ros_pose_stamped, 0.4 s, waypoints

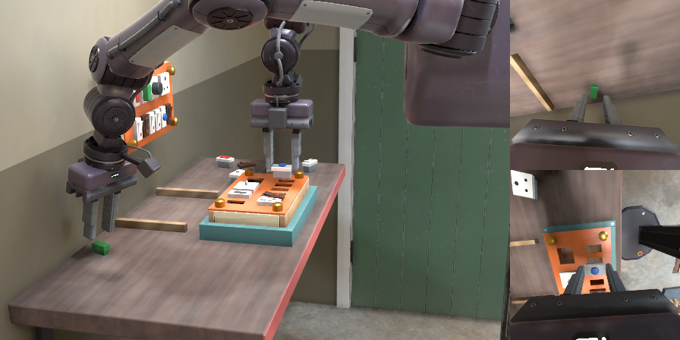R 365 -37 100, 0 0 -100, -100 0 0, 39. L 619 226 49, 23 -8 -97, 32 95 0, 29. Base. Camera 98 1119 432, 26 -93 -28, -96 -26 -3
right_pose: {position: {x: 0.3652, y: -0.0374, z: 0.0998}, orientation: {x: 0.708, y: -0.707, z: 0.002, w: 0.001}}
right_gripper: {position: 0.0392}
left_pose: {position: {x: 0.6190, y: 0.2261, z: 0.0489}, orientation: {x: 0.160, y: 0.980, z: -0.019, w: 0.119}}
left_gripper: {position: 0.0292}
base: {forward: 0.0000, left: 0.0000, turn_left: 0.000}

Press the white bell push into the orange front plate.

right_pose: {position: {x: 0.3657, y: -0.0393, z: 0.0992}, orientation: {x: 0.708, y: -0.706, z: 0.002, w: 0.001}}
right_gripper: {position: 0.0296}
left_pose: {position: {x: 0.6188, y: 0.2237, z: 0.0489}, orientation: {x: 0.160, y: 0.980, z: -0.019, w: 0.119}}
base: {forward: 0.0001, left: 0.0000, turn_left: 0.000}
